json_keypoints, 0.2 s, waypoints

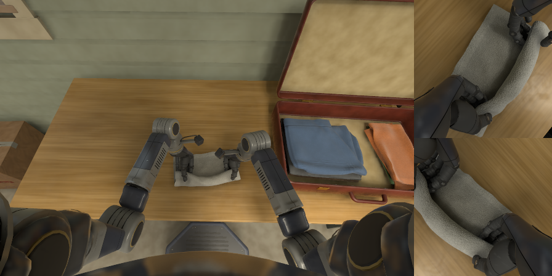R 358 -88 829, -51 0 -86, 82 31 -48, 26, tips 15 27 124, 21 67 125, 4 67 125, -12 68 122, -28 70 109. L 342 86 830, -75 -1 -66, -63 30 72, 8, tips 15 -35 125, 21 -58 125, 4 -57 125, -13 -52 122, -27 -54 109. Base. Head 1 60. Camera 99 1 1561, 50 1 -87, 2 -100 0
{"right": {"points": [419.0, -87.7, 932.1, 339.3, -94.9, 839.7, 376.7, -80.7, 817.7], "thumb": [15.2, 26.7, 123.9], "index": [21.2, 67.3, 125.2], "middle": [3.9, 67.3, 125.4], "ring": [-12.3, 68.3, 121.7], "little": [-28.0, 69.9, 109.3]}, "left": {"points": [432.9, 87.1, 908.4, 333.6, 89.8, 839.7, 351.2, 81.3, 819.6], "thumb": [15.2, -34.7, 124.6], "index": [21.2, -58.5, 125.4], "middle": [4.1, -57.0, 125.4], "ring": [-12.7, -52.2, 121.6], "little": [-27.5, -53.6, 109.4]}, "base": [0.0, 0.0, 0.000], "head": [0.018, 1.048]}

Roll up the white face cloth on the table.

{"right": {"points": [421.2, -87.7, 932.4, 340.8, -95.1, 840.6, 379.2, -80.5, 817.8], "thumb": [15.2, 25.7, 123.9], "index": [21.2, 68.3, 125.2], "middle": [3.9, 67.4, 125.4], "ring": [-12.2, 68.4, 121.7], "little": [-28.0, 70.1, 109.3]}, "left": {"points": [438.9, 87.1, 903.4, 337.3, 89.4, 838.2, 352.5, 81.7, 819.2], "thumb": [15.3, -37.2, 124.0], "index": [21.1, -57.5, 124.9], "middle": [4.1, -57.1, 125.5], "ring": [-12.6, -52.4, 121.6], "little": [-27.5, -54.5, 109.4]}, "base": [0.1, -0.1, 0.000], "head": [0.020, 1.046]}
